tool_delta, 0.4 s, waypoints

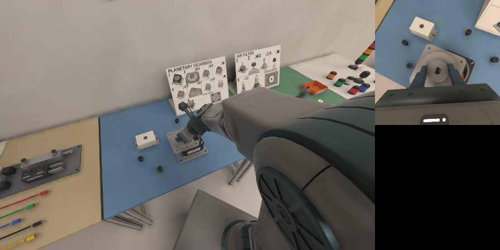R -23 505 366, -41 85 32, 61 0 79, 50. Base. Head 26 50. Camera 690, 0 77 64, 100 0 0

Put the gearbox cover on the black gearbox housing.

R500555503499500501490 B500500500
